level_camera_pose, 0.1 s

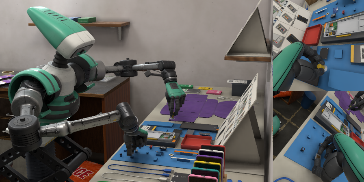R -26 599 1354, 1 100 0, 29 -1 96, 4, tips 18 33 107, 19 59 108, 6 44 67, -10 40 59, -21 40 54. L 151 541 1675, 0 100 0, -30 0 95, 4, tips 14 -36 125, 24 -55 126, 6 -56 126, -10 -43 56, -22 -41 51. Base. Camera 614, 0 25 97, 100 2 0
R493650589501600500529499596004t500500500i500500500m500500500r500500500l500500500 L538635669500600500470500595004t500500500i500500500m500500500r500500500l500500500 B500500500

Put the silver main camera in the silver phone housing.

R494644589501600500529499596000t500503498i500497499m500500498r500501499l500500499 L538635669500600500470500595000t501488497i498507498m500506497l501501501
